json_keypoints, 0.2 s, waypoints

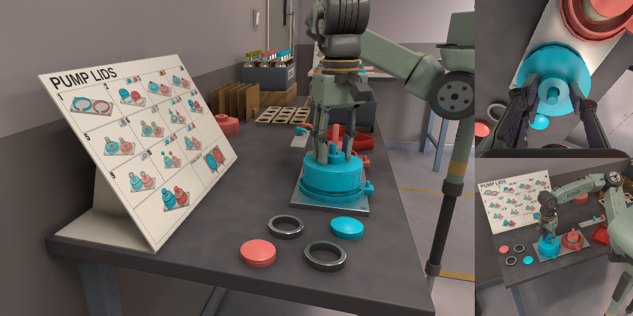R 549 172 93, 0 0 -100, -97 -25 0, 42. Base. Camera 712 797 315, 4 -94 -35, -100 -3 -2
{"arm": {"points": [549.1, 172.1, 212.9, 579.5, 180.2, 93.0, 519.0, 164.6, 92.9]}, "base": [0.0, 0.0, 0.000]}

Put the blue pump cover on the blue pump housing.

{"arm": {"points": [549.4, 172.1, 212.2, 585.0, 181.9, 92.2, 514.0, 162.9, 92.1]}, "base": [-0.1, 0.1, 0.000]}
